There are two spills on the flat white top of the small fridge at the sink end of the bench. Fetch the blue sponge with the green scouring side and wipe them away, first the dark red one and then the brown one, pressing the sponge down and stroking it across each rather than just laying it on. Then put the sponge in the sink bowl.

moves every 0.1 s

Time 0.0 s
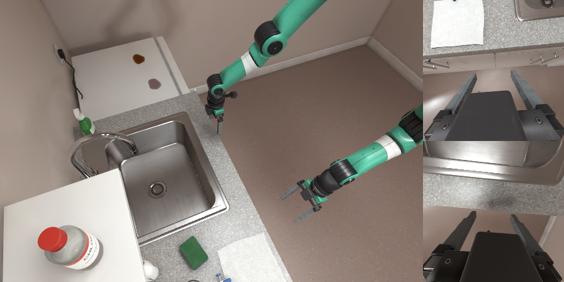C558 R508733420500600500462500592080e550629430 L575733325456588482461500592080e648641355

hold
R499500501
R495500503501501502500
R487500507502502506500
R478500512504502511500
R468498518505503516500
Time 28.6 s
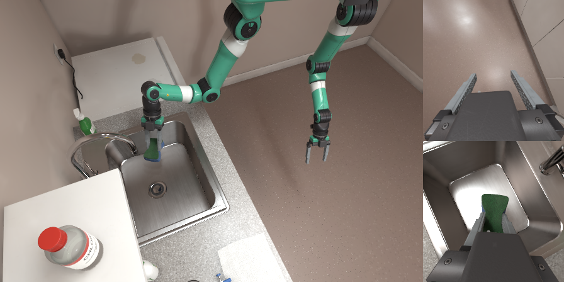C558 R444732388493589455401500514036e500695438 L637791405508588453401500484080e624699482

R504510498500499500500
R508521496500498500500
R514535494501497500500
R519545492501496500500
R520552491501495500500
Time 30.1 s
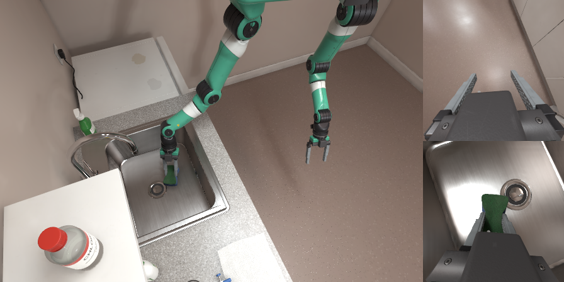C558 R456785383498590456400500506036e500694434 L637791405508588453401500484080e624699482

hold
hold
hold
hold
R500501500500500500530
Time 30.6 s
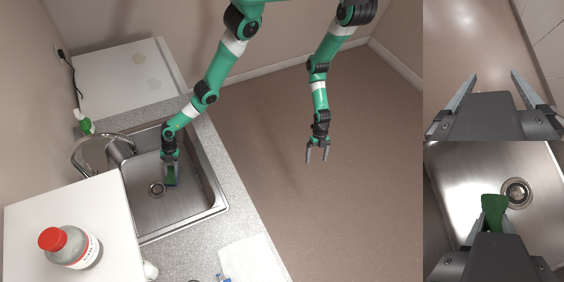C558 R455787383498590456400500506036e499693433 L637791405508588453401500484080e624699482

hold
hold
hold
hold
hold
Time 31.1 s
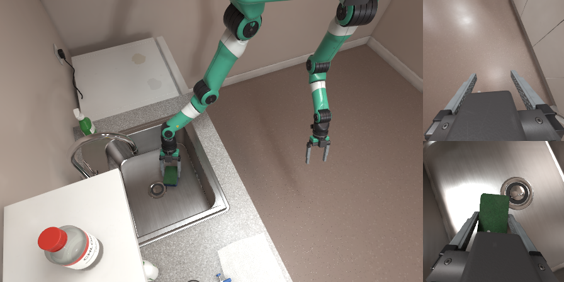C558 R455787383498590456400500506066e498693433 L637791405508588453401500484080e624699482

R500494500500500500514
R500483500
R500469500
R501456500
R500446500
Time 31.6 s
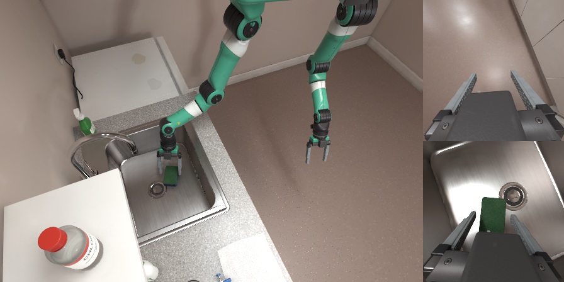C558 R455777383497590456400500506080e505697436 L637791405508588453401500484080e624699482

R500441500
R500440500
R500439500
R501440500
R500441499
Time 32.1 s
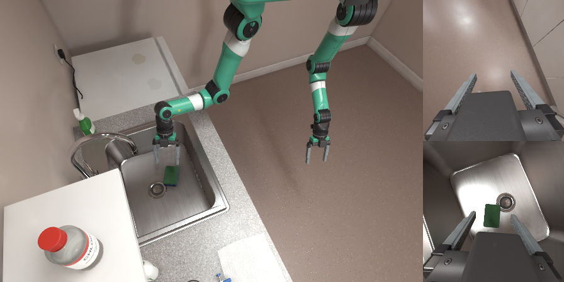C558 R455751383497590456400500506080e510698439 L637791405508588453401500484080e624699482

R500448499
R500459499
R500474500
R500487500
hold
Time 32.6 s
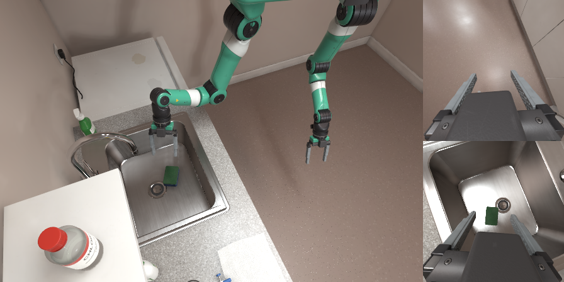C558 R455734383497590456400500506080e507697437 L637791405508588453401500484080e624699482

hold
hold
hold
hold
hold
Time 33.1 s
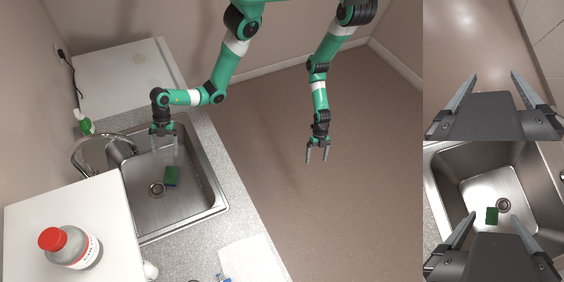C558 R455734383498590456400500506080e506697437 L637791405508588453401500484080e624699482

hold
hold
hold
hold
hold
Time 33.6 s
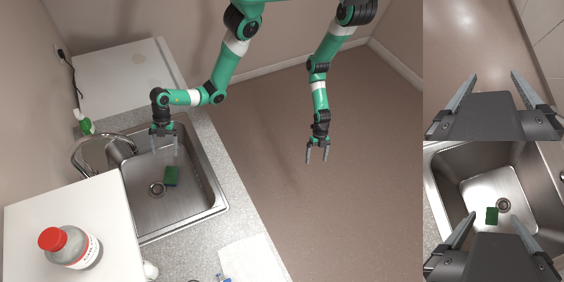C558 R455734383498590456400500506080e506697437 L637791405508588453401500484080e624699482

hold
hold
hold
hold
hold
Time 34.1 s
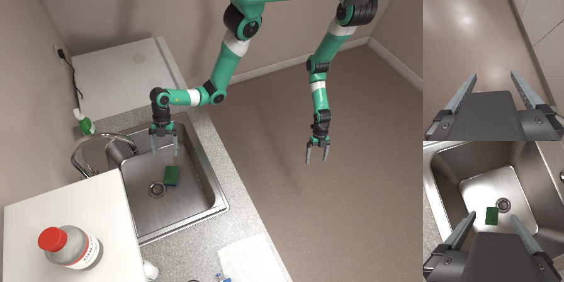C558 R455734383498590456400500506080e506697437 L637791405508588453401500484080e624699482

done
